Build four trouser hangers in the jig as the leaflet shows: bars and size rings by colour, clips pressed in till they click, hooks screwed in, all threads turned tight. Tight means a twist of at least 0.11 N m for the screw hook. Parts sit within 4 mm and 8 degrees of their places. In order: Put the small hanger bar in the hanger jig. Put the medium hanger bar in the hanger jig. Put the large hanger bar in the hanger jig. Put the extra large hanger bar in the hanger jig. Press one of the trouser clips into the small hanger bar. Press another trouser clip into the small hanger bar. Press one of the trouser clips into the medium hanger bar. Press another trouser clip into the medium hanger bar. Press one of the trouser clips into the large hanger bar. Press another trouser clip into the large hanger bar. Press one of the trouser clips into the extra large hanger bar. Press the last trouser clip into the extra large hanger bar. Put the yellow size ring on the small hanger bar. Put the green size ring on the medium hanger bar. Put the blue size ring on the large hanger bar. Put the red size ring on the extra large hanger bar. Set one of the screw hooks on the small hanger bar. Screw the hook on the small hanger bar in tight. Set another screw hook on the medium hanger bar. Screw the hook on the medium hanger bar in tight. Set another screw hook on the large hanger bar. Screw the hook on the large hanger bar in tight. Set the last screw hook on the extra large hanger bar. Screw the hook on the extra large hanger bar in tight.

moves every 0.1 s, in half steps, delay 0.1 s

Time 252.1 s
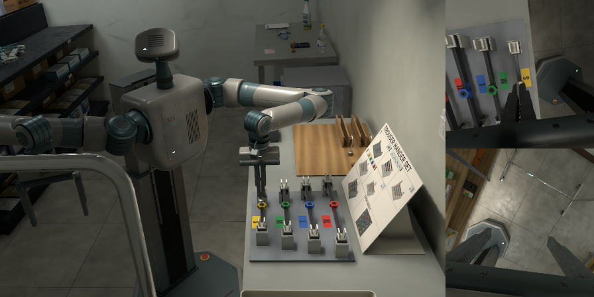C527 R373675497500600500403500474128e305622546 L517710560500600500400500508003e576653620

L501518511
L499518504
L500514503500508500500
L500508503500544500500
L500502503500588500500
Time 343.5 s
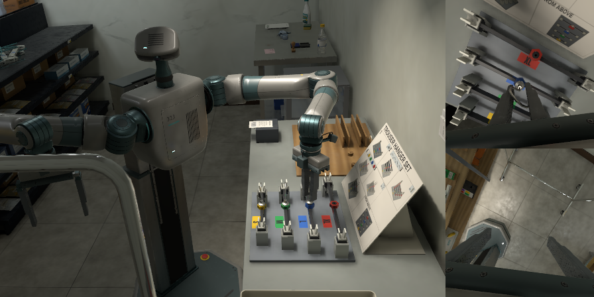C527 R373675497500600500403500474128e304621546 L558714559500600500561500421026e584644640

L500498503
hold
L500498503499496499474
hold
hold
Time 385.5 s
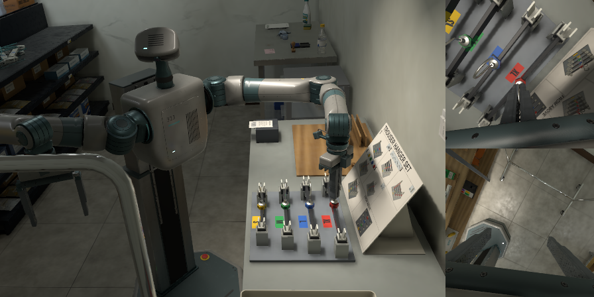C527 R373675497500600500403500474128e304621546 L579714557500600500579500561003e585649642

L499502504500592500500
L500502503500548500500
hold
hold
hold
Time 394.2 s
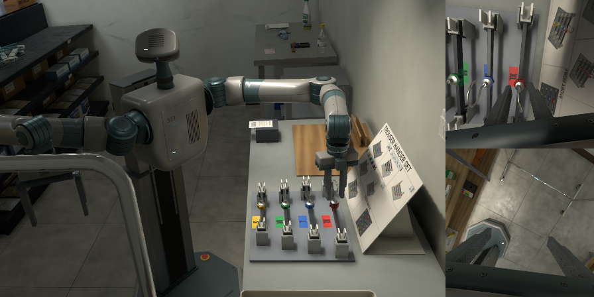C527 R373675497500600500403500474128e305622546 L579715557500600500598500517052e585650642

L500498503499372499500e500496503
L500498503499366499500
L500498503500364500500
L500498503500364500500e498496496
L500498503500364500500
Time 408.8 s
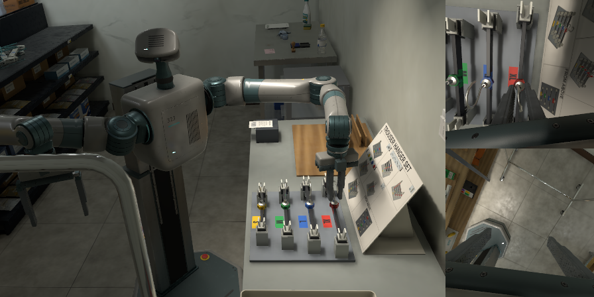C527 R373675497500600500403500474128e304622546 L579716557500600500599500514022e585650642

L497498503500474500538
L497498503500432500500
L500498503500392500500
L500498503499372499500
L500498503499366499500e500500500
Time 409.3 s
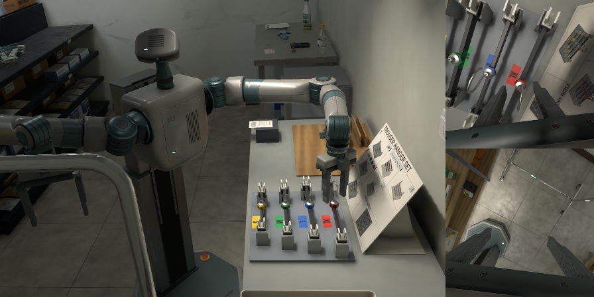C527 R373675497500600500403500474128e304622546 L579716557500600501584500554060e585650642

L500498503499364499500
L500498503500364500500e498494496
Re501502496 L500498503500364500500
L500498503500364500500
L500496503500364500500
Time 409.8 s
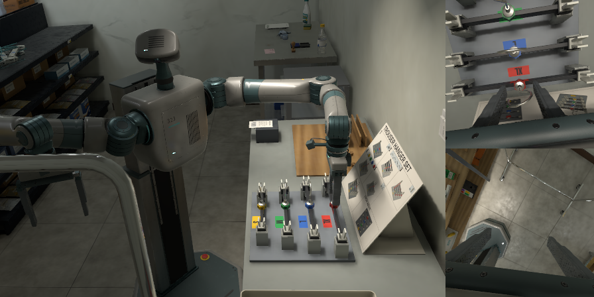C527 R373675497500600500403500474128e305623546 L579716557500600500498500600060e585650642

L500498503500364500500
L500498503500364500500
L500498503500364500500e498496496
Re503498497 L499500501500364500500
L500498503500364500500
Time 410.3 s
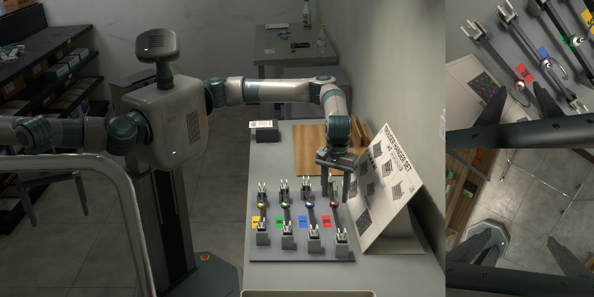C527 R373675497500600500403500474128e304622546 L579716557500600500413500550060e585649642

L500496503500364500500
L499500504500364500500
L500500503500364500500
L500498503500364500500e500496503
L500498503500364500500
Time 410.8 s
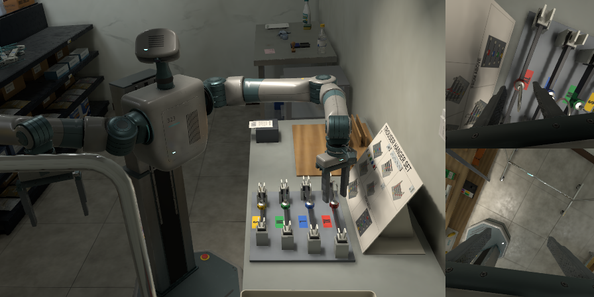C527 R373675497500600500403500474128e305622546 L579716557500600500413500451060e585649642

L500498503500364500500
L497500503500364500500e498494496
L499498501499364499500
L500496503499364499500
L500496503500364500500
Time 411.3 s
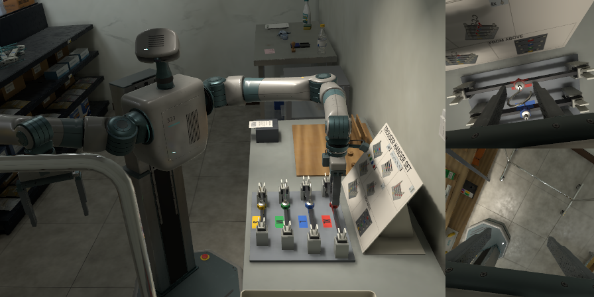C527 R373675497500600500403500474128e305622546 L579716557500600500497500400060e585647642

L500498503499364501500e500496500
L500500503499364501466
L499498504500364500500
L499498504500388500500e499492499
L499498501500432500500
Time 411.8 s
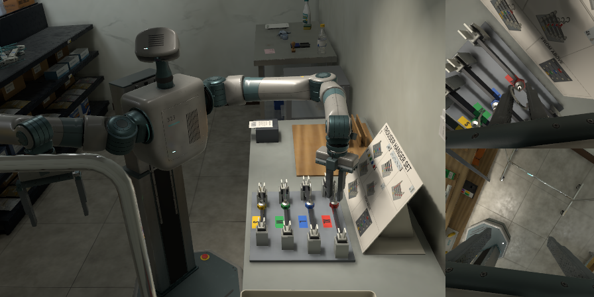C527 R373675497500600500403500474128e304621546 L579716557500600500584500445026e585647642

hold
hold
L500500503500500500474
hold
hold
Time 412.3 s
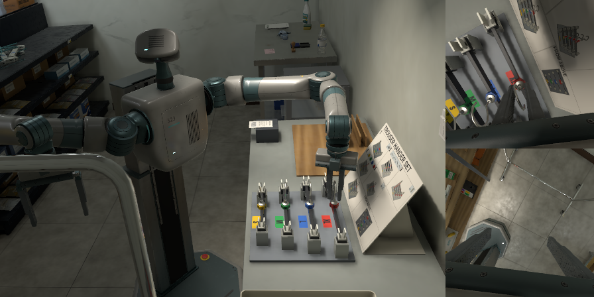C527 R373675497500600500403500474128e305622546 L579716557500600500593500463006e584645642

hold
L500498503499524499500
L500498503499564499500
L500500503500602500500
L500500503499622501500e500504497
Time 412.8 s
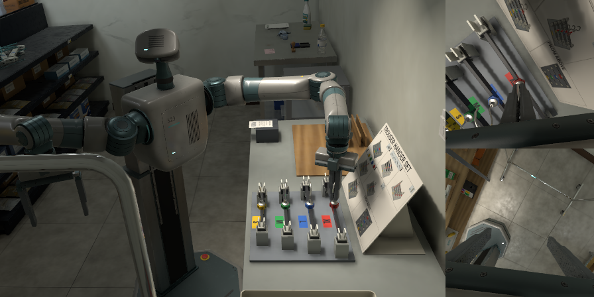C527 R373675497500600500403500474128e305622546 L579716557501600500582500443003e584646642

L500500503499628501500
L500500503500628500500
L500500503500628500500
L500500503500630500500e500506497
L500500503500630500500
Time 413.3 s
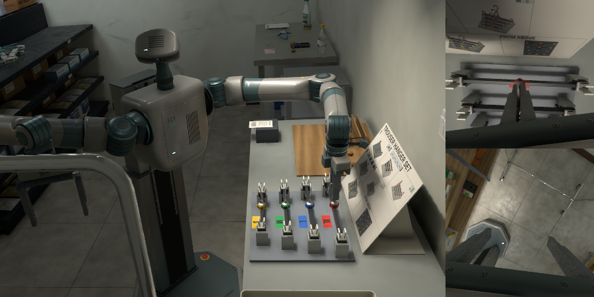C527 R373675497500600500403500474128e305622546 L579716557500600500501500400003e585647642

L500500503500630500500
L500500503500630500500e500504500
L500500503500630500500
L500500503500628500500
L500500503500628500500
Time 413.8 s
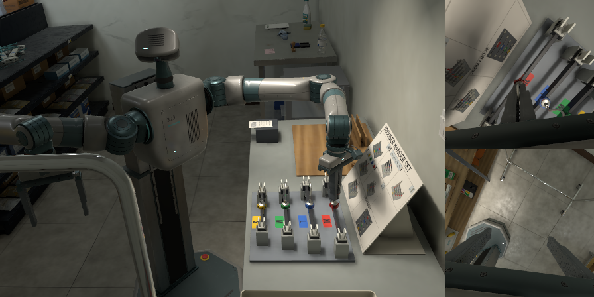C527 R373675497500600500403500474128e305621546 L579716557500600500417500444003e585648642

L500500503500614500500e498500496
L500500503500588500500
L499500501500556500500
L499500501500530500500
hold
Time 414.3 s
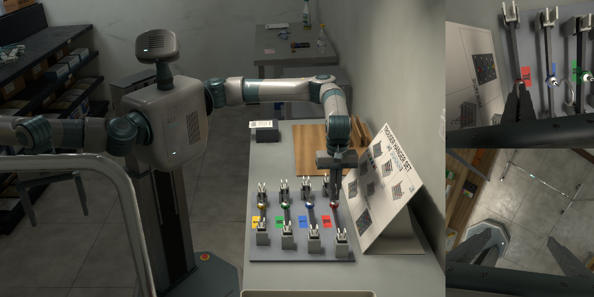C527 R373675497500600500403500474128e305622546 L579716557500600500400500509003e585649642

hold
hold
L500500503500502500521
hold
hold
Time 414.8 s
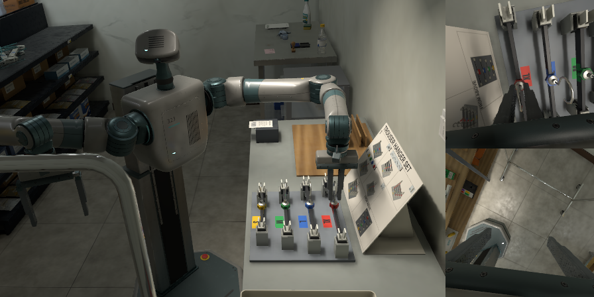C527 R373675497500600500403500474128e305622546 L579716557500600500401500511024e585649642

hold
L499494504
L499480504
L500460503
L500424503
L495396506500500500536
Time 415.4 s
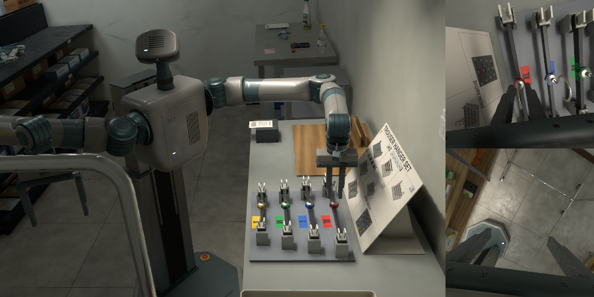C527 R373675497500600500403500474128e305622546 L579713557500600500401500512024e585648642

L473390524
L448404547e500444530
L428430567
L418452574
L426472568
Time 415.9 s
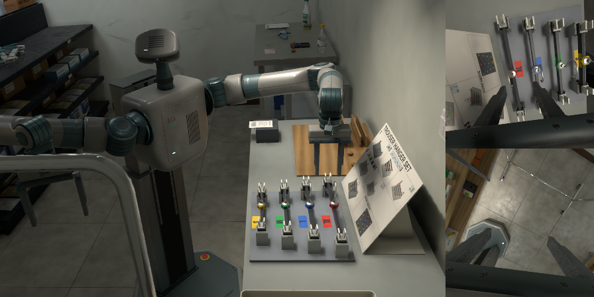C527 R373675497500600500403500474128e305622546 L572693563501600499401501512060e585637647

L441484552
L461490535
L474494523
hold
hold
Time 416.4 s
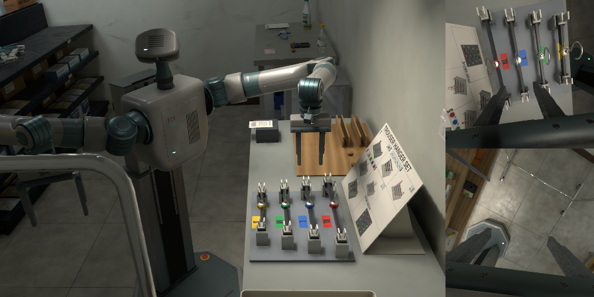C527 R373675497500600500403500474128e305622546 L560689573501600500401501512060e585634654

L498498506
hold
hold
hold
hold
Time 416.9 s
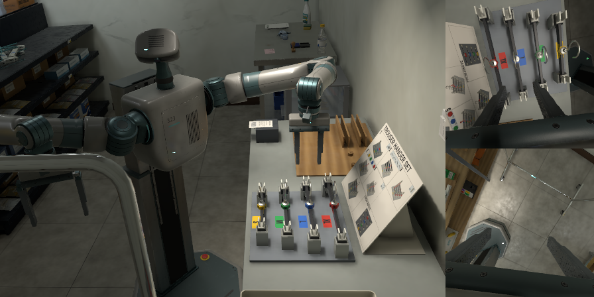C527 R373675497500600500403500474128e305622546 L559689574500600500401500512060e585634654

hold
hold
hold
hold
hold
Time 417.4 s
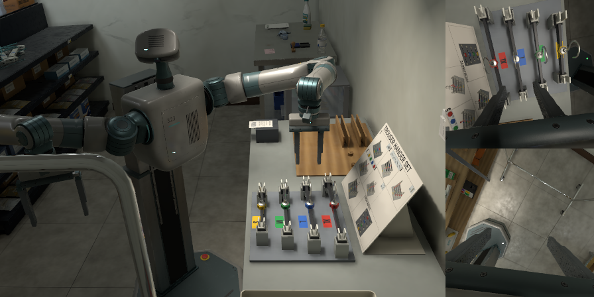C527 R373675497500600500403500474128e305622546 L559689574500600500401500512060e585634654

done
